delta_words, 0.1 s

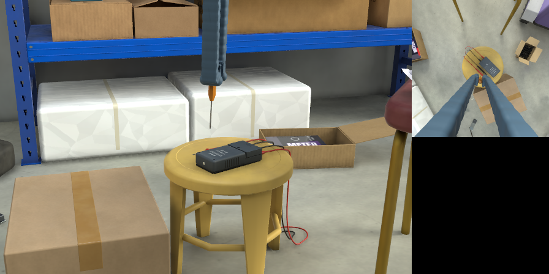R 17 241 1158, -3 100 5, -27 4 -96, 13. Camera 700, 0 32 95, 100 0 0

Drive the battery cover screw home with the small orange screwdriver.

R right 20 up 7 near 19 tipnear 2 ccw 18 tipright 2 close 6
